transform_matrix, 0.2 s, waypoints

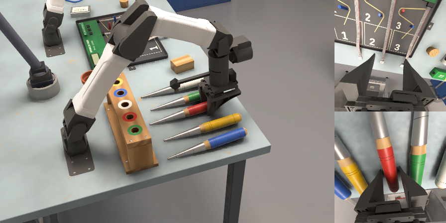R 463 -283 813, 7 1 -100, -2 100 1, 45. L 398 297 929, 0 -1 -100, -2 100 -1, 75. Camera 85 -1166 1650, 21 72 -66, 95 -31 -4
right matrix: -0.997 -0.019 0.070 0.463 -0.019 1.000 0.009 -0.283 -0.070 0.007 -0.998 0.813; gripper: 0.045
left matrix: -1.000 -0.024 0.005 0.398 -0.024 1.000 -0.010 0.297 -0.004 -0.010 -1.000 0.929; gripper: 0.075

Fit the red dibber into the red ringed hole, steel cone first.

right matrix: -0.997 -0.019 0.070 0.463 -0.019 1.000 0.005 -0.284 -0.070 0.004 -0.998 0.812; gripper: 0.039
left matrix: -1.000 -0.024 0.004 0.398 -0.024 1.000 -0.010 0.297 -0.004 -0.010 -1.000 0.929
